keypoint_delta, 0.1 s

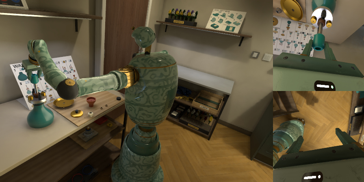R 327 542 1560, 0 100 0, 54 0 84, 110. L -537 397 833, -39 88 27, -58 0 -82, 39. Base. Camera 716, 6 44 89, 99 -13 0

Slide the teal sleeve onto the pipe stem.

R500500500 L501524500521501531477501468 B500500500
